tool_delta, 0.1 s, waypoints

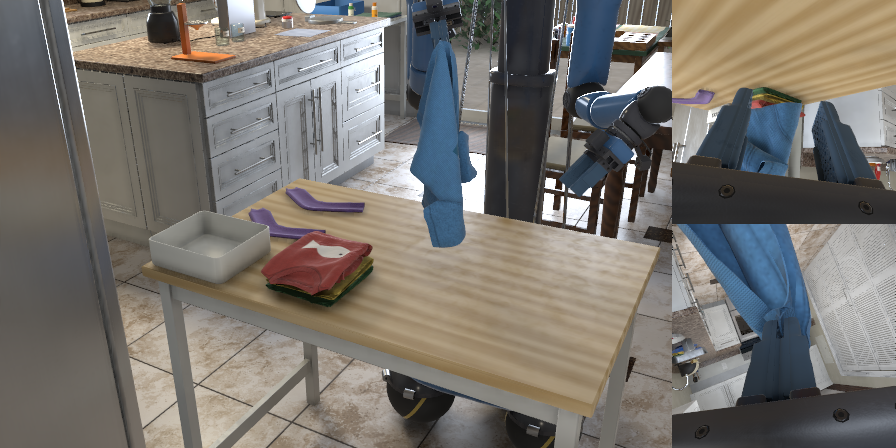R 199 254 1387, 0 53 -85, 97 -21 -13, 3. L 475 535 1351, -70 71 -9, 6 -7 -100, 49. Base. Camera 1505, -1 41 91, 100 3 0

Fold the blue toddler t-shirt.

R498499499500500527497 L500500500500500499500 B501500500
